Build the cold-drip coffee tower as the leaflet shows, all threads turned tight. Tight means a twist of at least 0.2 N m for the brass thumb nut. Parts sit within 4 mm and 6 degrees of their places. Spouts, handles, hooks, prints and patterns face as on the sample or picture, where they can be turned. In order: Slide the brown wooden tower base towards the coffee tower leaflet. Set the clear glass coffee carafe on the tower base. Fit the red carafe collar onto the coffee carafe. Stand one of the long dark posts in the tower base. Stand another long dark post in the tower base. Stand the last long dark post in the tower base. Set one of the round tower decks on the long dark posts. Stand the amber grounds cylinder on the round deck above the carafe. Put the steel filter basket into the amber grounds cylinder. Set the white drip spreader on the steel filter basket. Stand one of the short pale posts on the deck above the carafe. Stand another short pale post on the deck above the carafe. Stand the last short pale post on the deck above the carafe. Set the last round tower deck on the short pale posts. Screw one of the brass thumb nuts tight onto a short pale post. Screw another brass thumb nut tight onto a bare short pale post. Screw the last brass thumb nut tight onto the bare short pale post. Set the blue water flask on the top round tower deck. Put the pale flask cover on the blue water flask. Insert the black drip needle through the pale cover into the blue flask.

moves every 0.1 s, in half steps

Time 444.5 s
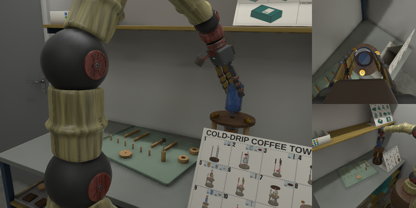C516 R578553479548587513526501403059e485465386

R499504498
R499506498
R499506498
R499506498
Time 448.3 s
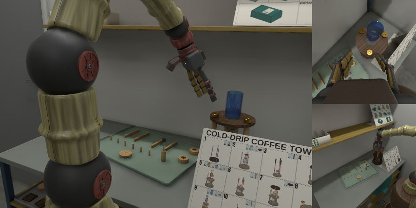C516 R550559483546587515531500405078e477464381

R405558524499488506500
R407560527499486506500
R411562532499486506500
R413564536499486506500
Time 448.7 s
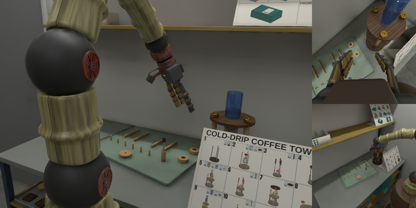C516 R530572489543589518540500408078e474465383

R415566539497486507500
R417566542499486506500
R420564545499488506500
R420564545499488506500
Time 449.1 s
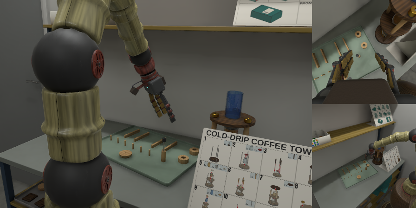C516 R513586498538590520548499412078e473469392

R420564545499486506500
R417562545499486506500
R416560543501486504500
R415560542499486503500
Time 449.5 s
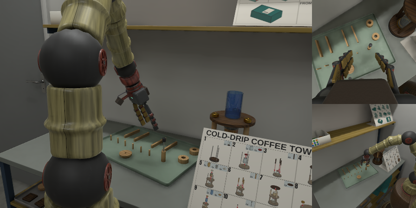C516 R495600507534591522556499417078e469474404

R414560537499486503500
R413562536499486506500
R417566530499486506500
R429570524499488503500
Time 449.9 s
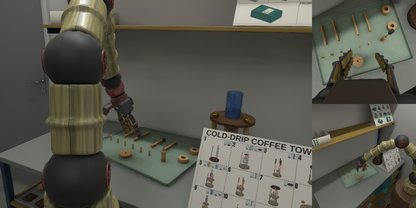C516 R477614514530592524563499423078e463481415

R442574518499492503500
R462568512499494503500
R479558505
R494538502
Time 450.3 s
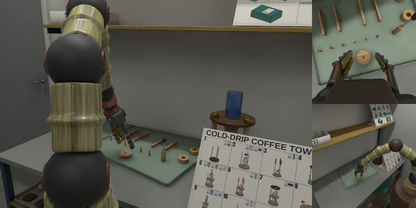C516 R469628517529593524566499425078e459489424

R501524497
R502508499
Re499492520
Re498490518
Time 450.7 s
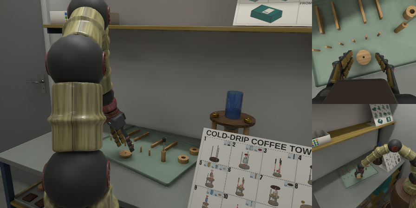C516 R469630517528593524566499425078e459490426

hold
hold
R502496496
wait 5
R505496497
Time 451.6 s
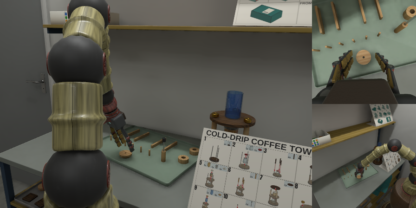C516 R469631517528593524566499425078e459489427

hold
hold
hold
hold
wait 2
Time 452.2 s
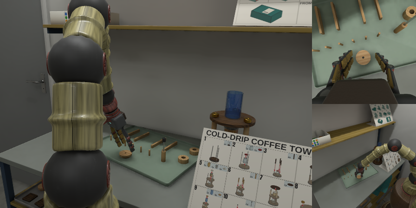C516 R470630517528593524566499425078e459489427

R500504500
R498514501
R500524500
R500524500
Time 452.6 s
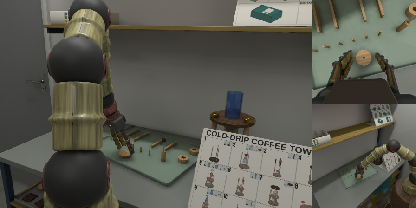C516 R469635517528593524566499425078e459491429

R501518497
R501510497
R502504496
hold
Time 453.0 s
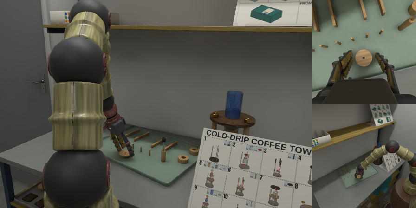C516 R469637517528593524566499425078e459493430

hold
hold
R501496497501500502474
hold
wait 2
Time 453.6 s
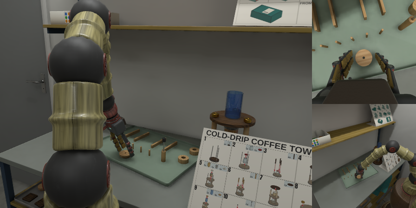C516 R469637517528593525566500425077e459493430

R502498499
hold
hold
hold
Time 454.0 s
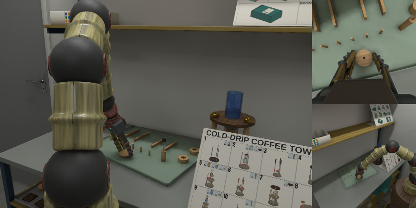C516 R469637517528593525566500425058e459493430

hold
hold
R502496496502500499490
hold
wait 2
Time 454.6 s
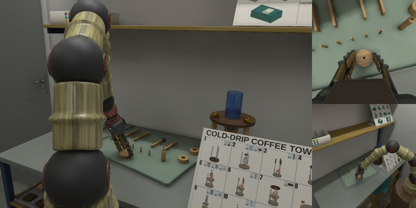C516 R469637517528593525566500425058e459493430

hold
hold
hold
R502486499
R503474498
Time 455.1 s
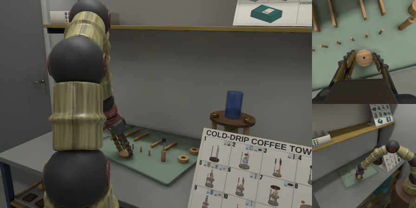C516 R469637517528593525566500425058e459493430

R511462495
R525456487
R547444480
R564432473500498500500
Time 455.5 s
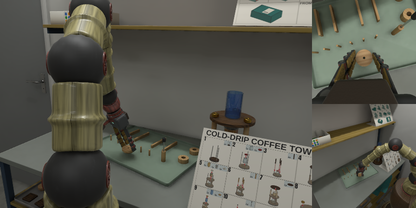C516 R474628515528593525566500425058e462487424

R576422470499496498500
R579422467501494497500
R579424467501494497500
R578424468501496497500
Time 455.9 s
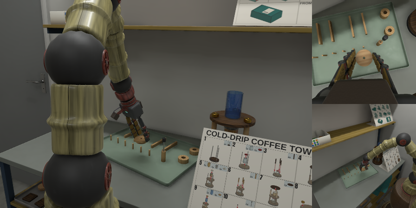C516 R490613509528592528569501428058e469477411

R578422468501496497500
R579420470502494496500
R576418470502494496500
R575416471502496496500
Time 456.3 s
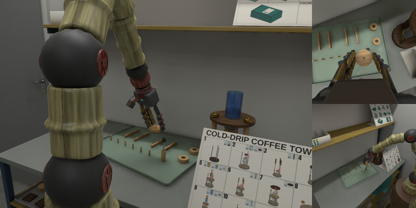C516 R506597503528591530572501431058e473470398

R575416471502496496500
R575414471502494496500
R572414470502494496500
R572414470501494497500
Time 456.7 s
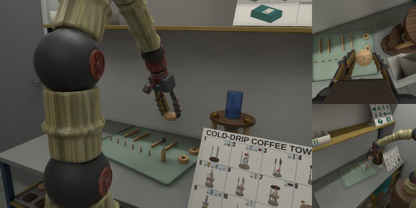C516 R522579498528590533575501434058e475465386

R573416472502496496500
R574416474502496496500
R575418471502494496500
R576418470502494496500
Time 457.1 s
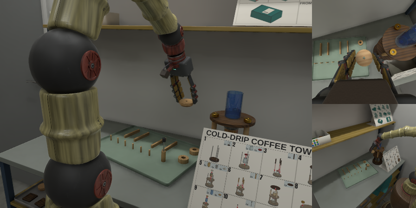C516 R537562492529589536578500437058e476462378

R581424469502496496500
R583430470504496495500
R589438468504494495500
R593446466504494495500
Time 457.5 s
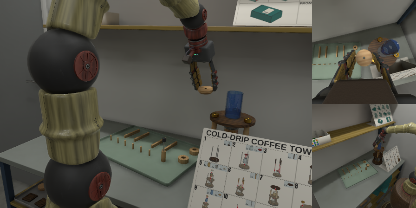C516 R555548486529587539580500441058e477461374

R591456467503496498500
R588468469502498496500
R574482474
R556494479
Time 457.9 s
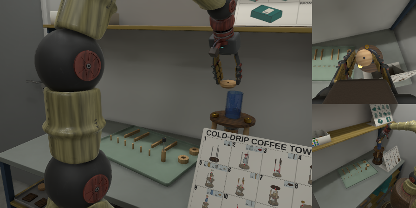C516 R573542480529586541582500443058e482461376

R534500486
R518504490
R504502495
hold
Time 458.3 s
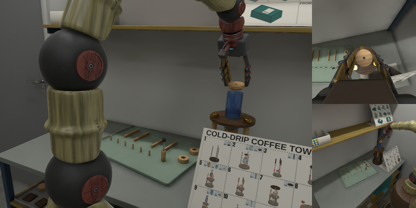C516 R579543479530586541582500442058e484462377

hold
hold
R499498498
hold
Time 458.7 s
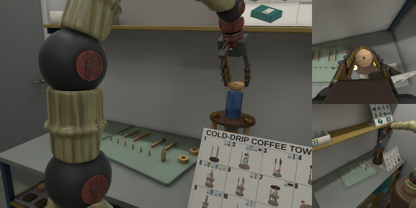C516 R579543479530586541582499442058e484462377

R496498498
hold
hold
R496496498
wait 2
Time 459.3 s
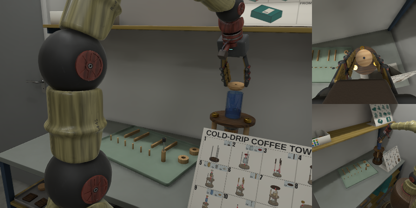C516 R578543479530586541582499442058e484462377

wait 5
R496494498
hold
R496494498
hold
R496496498
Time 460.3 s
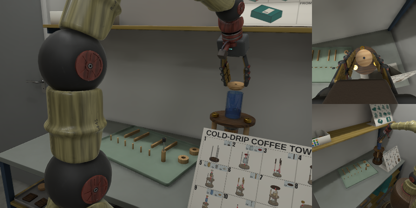C516 R578543479530586541582499442058e484462377

hold
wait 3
R500506500
R501516502
R501520502
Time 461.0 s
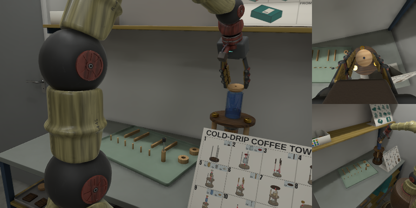C516 R578546479530586541582499442058e485462377

R499516498
R495508493
R493502490500498500500
R495500493493498505500
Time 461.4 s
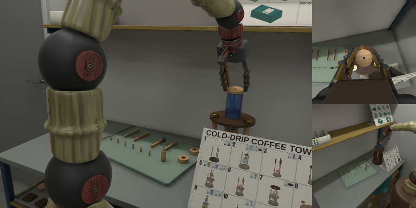C516 R578548478529586541582500443058e485462377

R500502500485500510500
R502502506482502512500
R502502506484500511500
R501498502491500508500
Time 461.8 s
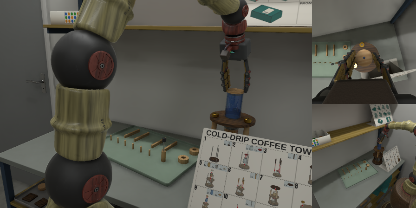C516 R579549480522593530582500443058e490464383

hold
R498496497500500500500
hold
hold
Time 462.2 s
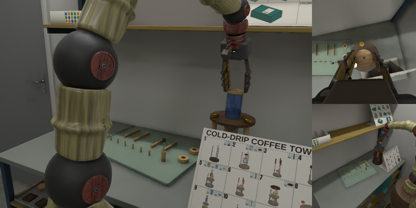C516 R579549479521593530582500443058e491465384

hold
R497496499500500500515
hold
hold
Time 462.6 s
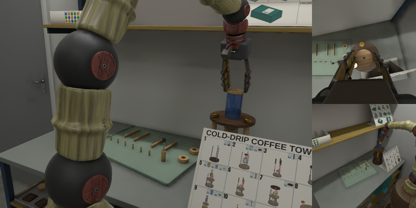C516 R579549480521593530582500443059e492465384

hold
hold
hold
hold
hold
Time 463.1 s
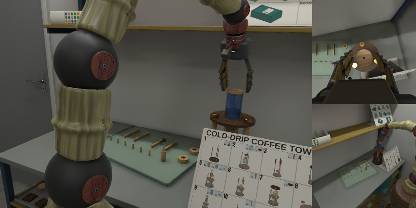C516 R579549480521593530582500443073e491465384

R498486497
R495474496
R486468497
R470472499
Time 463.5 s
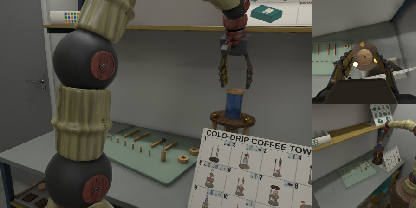C516 R578545479521593530582500443073e491464383

R442482504502502499500
R415494507503506498500
R395510514505508497500
R393524520507510495500
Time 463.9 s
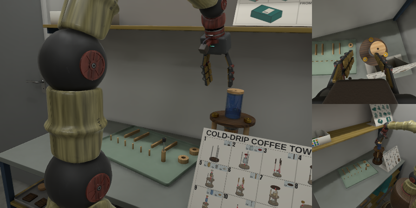C516 R560545482524592531579500439073e482462378

R398540528505512497500
R408552536505512497500
R416562543503510498500
R421568544503510501500
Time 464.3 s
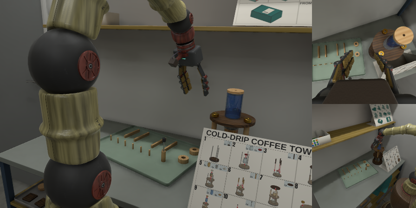C516 R541557490530590531574499433073e476462377

R427570545501510502500
R431572545501512502500
R433576544501512502500e502514559
R435578542501510502500e501516565
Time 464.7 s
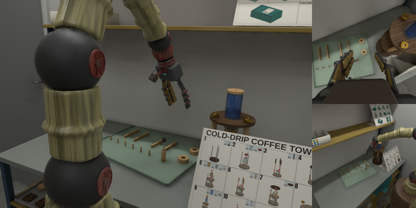C516 R526573500532590529568499426073e476464387

R438578537499508503500e499520566
R445574533499506503500e497526563
R458564524501504502500e497524553
R471552515e499520542
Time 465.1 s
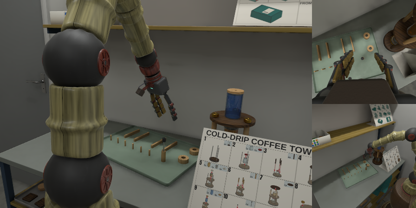C516 R515589507533590527564499424073e475469399

R486536505e502514530
R496522501e503510522
Re503506515
R501500497
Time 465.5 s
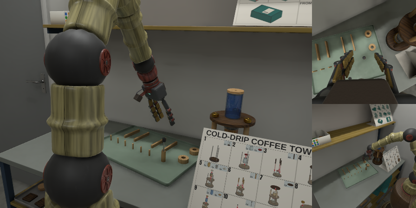C516 R514593507533590527565500424073e475470402

hold
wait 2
R503498498
R506498498
hold
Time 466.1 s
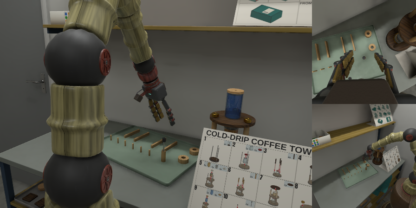C516 R514593507533590527565500424073e475470402

hold
hold
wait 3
R501506497500500500460e502516506
R501514497
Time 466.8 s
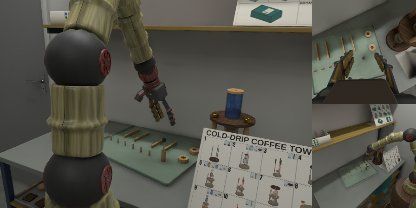C516 R515594507533590528565500424073e475471402

R501520497
R500516500
R501522497
R501522497
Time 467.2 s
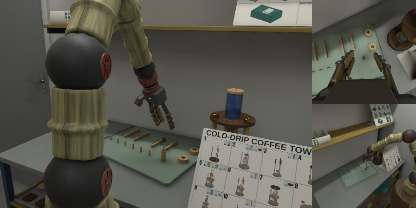C516 R514598507533591527565500424064e476473404

R501520497
R501520497
R501520497
R501522497
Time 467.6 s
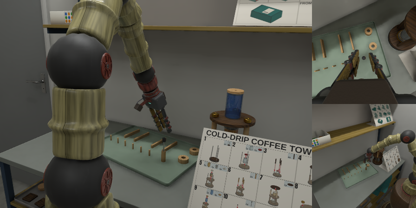C516 R514603507533591527565500424033e476475406

R502520499
R502520499
R502524499
R501528497
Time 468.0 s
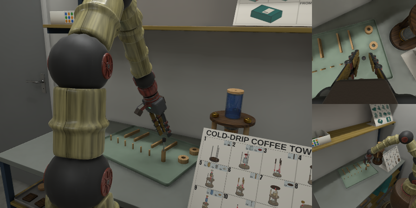C516 R514609507533591527565500424033e477477409

R501526497
R502520499
R501510497
hold
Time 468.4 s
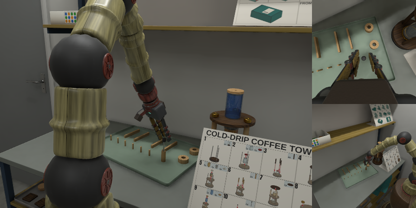C516 R514614507533591527565500424033e477479412

R501496497
hold
R501498497500500500475
hold
hold
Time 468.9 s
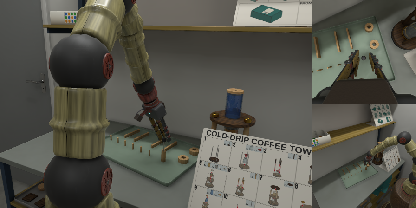C516 R514614507533591527565500424033e477479411

hold
hold
hold
hold
